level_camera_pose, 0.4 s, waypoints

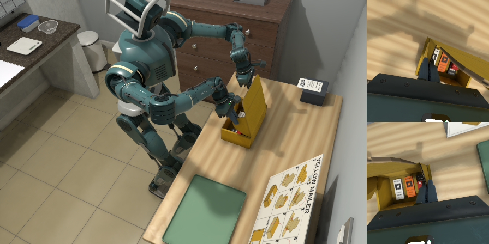R 150 990 856, 45 87 -21, -45 2 -89, 3. L 244 983 1032, 33 93 -13, -36 0 -93, 3. Base. Camera 1153, -6 75 66, 100 8 0
R537748464545587479455502411003 L561746508533593487464500407003 B500500500

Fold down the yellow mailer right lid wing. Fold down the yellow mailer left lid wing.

R532754467564571470456502410000 L553753512561575474463498407000
